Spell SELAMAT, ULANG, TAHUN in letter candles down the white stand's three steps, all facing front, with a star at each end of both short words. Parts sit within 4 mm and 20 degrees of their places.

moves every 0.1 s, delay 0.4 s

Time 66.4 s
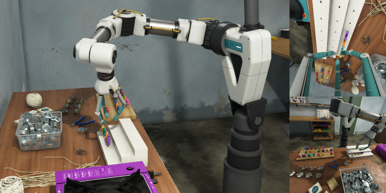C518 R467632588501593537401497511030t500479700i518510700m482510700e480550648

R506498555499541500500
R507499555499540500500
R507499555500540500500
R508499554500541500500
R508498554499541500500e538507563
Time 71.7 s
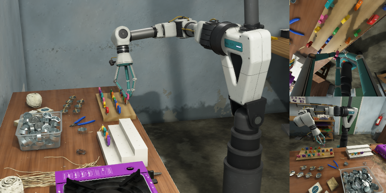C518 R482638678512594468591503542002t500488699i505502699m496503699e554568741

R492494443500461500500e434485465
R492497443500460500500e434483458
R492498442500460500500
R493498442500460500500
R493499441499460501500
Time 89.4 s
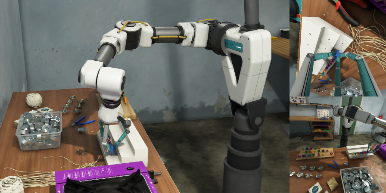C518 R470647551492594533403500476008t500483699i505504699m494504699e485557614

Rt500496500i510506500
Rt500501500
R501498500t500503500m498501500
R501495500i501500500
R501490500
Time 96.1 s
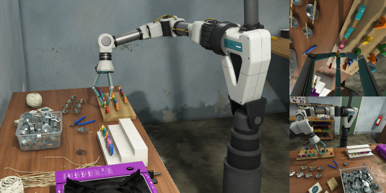C518 R455648674501594466599502511006t500488699i505505698m494505698e535565735

R505459472500492500500
R506464461500483500500i491493496m510494495
R506472452500474500500e466490482
R506480447500467500500e458487476
R506487444500463500500e454485470
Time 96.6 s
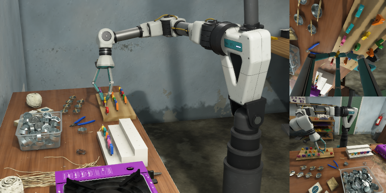C518 R456638671502594466599503512005t500487699i505504698m494504698e535564735

R506492443500460500500m508492497
R506496442500459500500
R507498441500459500500
R507499440500459500500
R507498440499459500500
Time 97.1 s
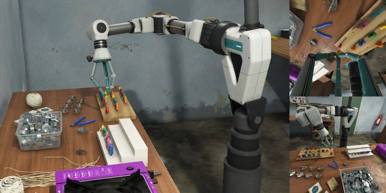C518 R458629653514594469588503547005t500488699i505505698m495505697e522560727

R507498440499460500500e457493442
R507498439499460501500e461491439
R508499438500460501500
R508499438500459501500
R509499438500459500500
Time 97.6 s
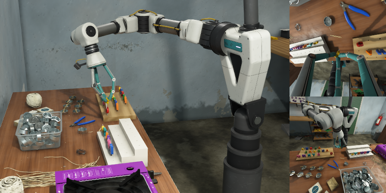C518 R461629629529594482546502589005t500488699i505505698m495505698e501556708

R509499438500459500500
R510498437500459501500
R511498437500459501500m507491496
R511499437500459501500e493495424
R511499437500459500500
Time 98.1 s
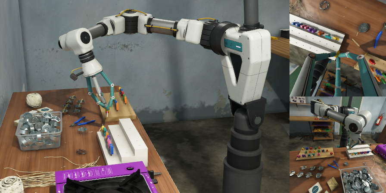C518 R465629602534594504481503598005t500488699i505505698m495505698e483552673

R511499438500459500500m509493495
R513498437500459500500
R514498438500459501500
R514501438499459501500
R514504439499459501500
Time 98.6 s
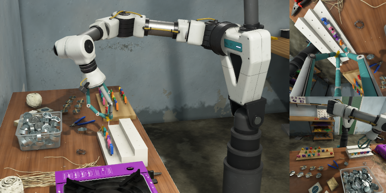C518 R468629577526594523429502570005t500487699i505505698m495505698e480551640

R513512446500460500500
R511522457500462500500
R509528472500468500500
R506527485500475500500
R503521494500483500500
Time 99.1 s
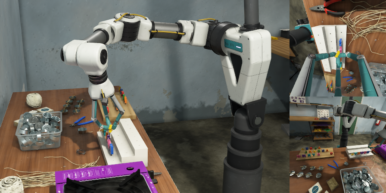C518 R471629554510594533403502523005t500488699i505505698m495505698e485551617

R502514498
R501508500
hold
hold
hold
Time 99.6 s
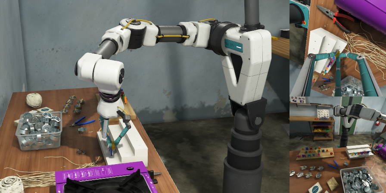C518 R473640542495594534403503478005t500488699i505505698m495505698e490555604

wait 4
R502500500
R502502501501500501500
R503504502
R502506501502500501500m508493496
R502506500501500500500
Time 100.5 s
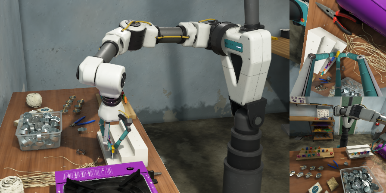C518 R473642542494594534403503476005t500488699i505505698m495505698e490556604

R501506500
R501505500
R501504500
R501504500
R501504500
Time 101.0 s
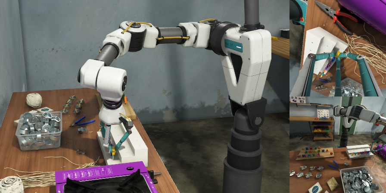C518 R473644542494593535403503476005t500488699i505505698m495505698e490557604

R501504500
R501503500
hold
Rt500509497i494495497m504494498
Rt500508498i495496498m503495499
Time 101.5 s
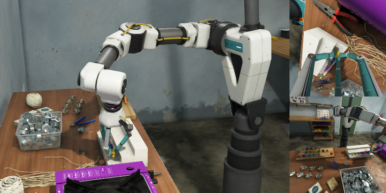C518 R473646543494593535403503476005t500488699i505505698m495505698e490558603

hold
Rm505495498
Rt500505498i497497498m504497498
Rt500501500i499499500m501499500
Rt500499500i501500500m499500500
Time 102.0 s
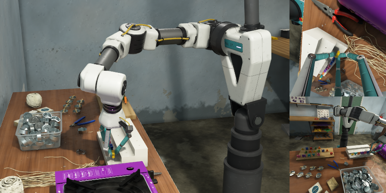C518 R473647543494593535403503476006t500488699i505505698m494505699e490559603

Rt500498500i501500500m498500500
Ri502501500m498501500
Rt500498500i502501500m497501500
Rt500494500i508504500m492504500
Rt500494500i509504501m491504501
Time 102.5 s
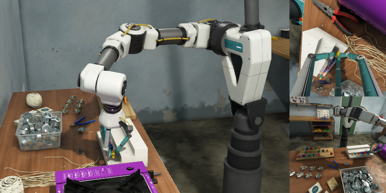C518 R473647543494593535403503476009t500485700i506506698m493506699e490559603

Ri508503501
Ri505501501m496501501
R502498499
R502494499m499500500
R502488500
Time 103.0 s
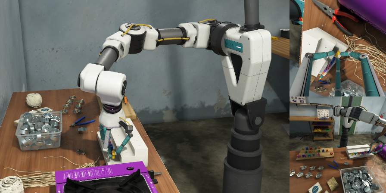C518 R473647543494593535403503476025t500479700i514510699m484510699e490559603

R501477502
R500468508500502500500
R498464524500507500500e491477524
R496468542500514500500
R494478558500523500500
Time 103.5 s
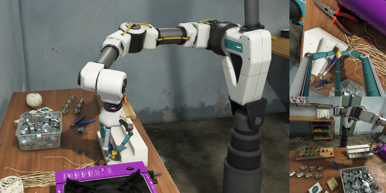C518 R473644543494593535403503476029t500479700i518510699m482510700e490557604

R493488565500531500500
R492495569500537500500
R492497570500540499500
R493498571500541499500
R494499571501542499500
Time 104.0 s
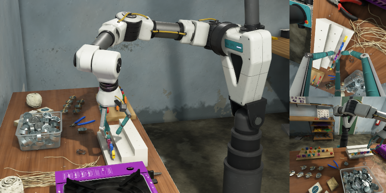C518 R472633557500594535400502494029t500479700i518510699m482510700e485549616

R494499571501542500500e502504577
R494499571501542500500e508504579
R495498571500542500500e514505581
R496499571500541500500e519507579
R497499571500541500500e525505577
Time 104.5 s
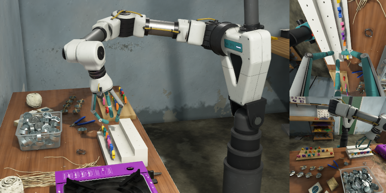C518 R469632590522594528417503556029t500479699i518510699m482510700e480551655

R497499571501541500500
R498499571500542500500
R498499571500542500500
R499499571500541500500
R499498570501541500500
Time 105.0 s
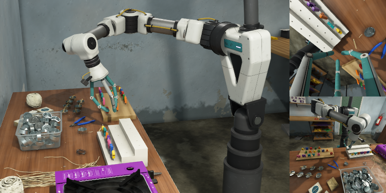C518 R468632617533594512459503591029t500479699i518510699m482510700e486552682

R499498569501541500500
R500499569501541500500
R500499569500541500500
R501499569500541500500
R501499568500542500500
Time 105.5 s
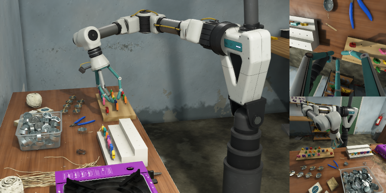C518 R467632648533594488525503597029t500479699i518510699m482510700e509557717

R501499567501542500500
R501499566501541500500
R501501563501540500500e546514518
R501505555501539500500e542514514
R501510543501535500500e535515510
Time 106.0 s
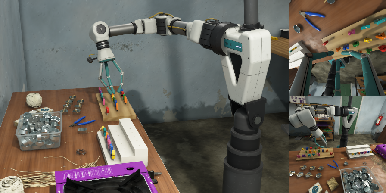C518 R465632677520594471577503564029t500479699i518510699m482510700e533563734

R502514526500528500500e524511507
R502516511500519500500e516506504
R502514502500511500500
R502509499
hold
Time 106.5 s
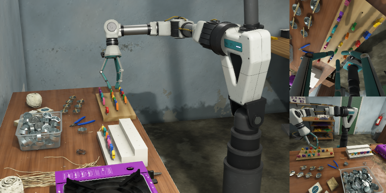C518 R464635697504594466598503519029t500479700i518510699m482510700e548568740

R501500499
hold
hold
hold
hold
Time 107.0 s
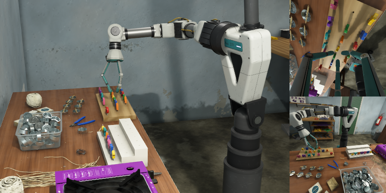C518 R464640699500594465600503506029t500479699i518510699m482510700e553570741

hold
R501509499501499500500t500504500i497498500m504498500
R500519499t500505500i496497500m505497500
R500523499t500505500i496497500m505497500
R501520500500499500500t500505500i496498500m505497500
R502511500t500505500i496498500m505497500
Rt500505500i496498500m505497500
R502501499t500500499i496498500m505497500
Rt500499500i496497500m500499500
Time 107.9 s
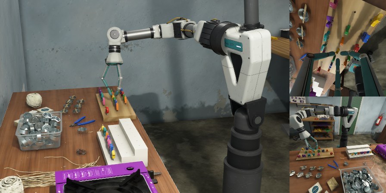C518 R464645699500594466600502507019t500484699i514508699m487508700e552569741

Ri496497500
Ri496497500
Ri495497500
Rt500504499i497498499m504498499
Rt500509497i493495496m509495496
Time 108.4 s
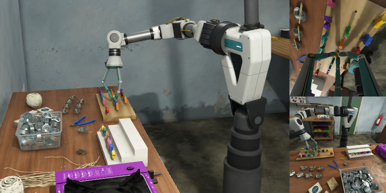C518 R464648699500594466600502508010t500485700i508505700m492505700e552569741

Rt500513496i489492494m514492494
Rt500512496i487491494m513492494
hold
R501495499m511492495
R501491499
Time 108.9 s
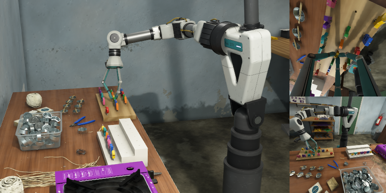C518 R464648699500594466600503508006t500486700i504504699m494504699e552569741

R501482499
R502471499
R502462495500497500500
R502460489500492500500
R502464480500483500500
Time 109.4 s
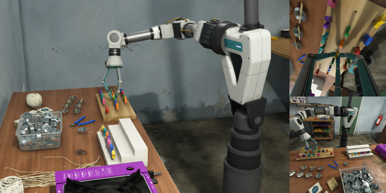C518 R464647699500594466600503508004t500487699i504504699m495504699e552569741

R501471471500474500500
R501479465500467500500
R501485461500462500500
R501491458500460500500
R501495456500459500500
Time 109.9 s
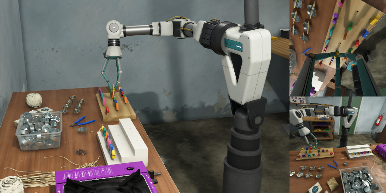C518 R464634696503594466599503516004t500487699i504504699m495504699e550568740

R501497456500459500500
R502498455500458500500e456487476
R502499455500458500500
R502498455500459500500i489491494
R502498454500459500500
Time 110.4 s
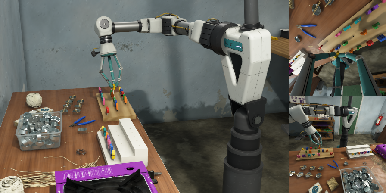C518 R465628678521594474573503569004t500487699i504504699m495504699e530562733

R503498453500459500500
R503498453500459500500
R504499453500459500500e463489461
R504499452500459500500e465488459
R505499452500459500500e466489456
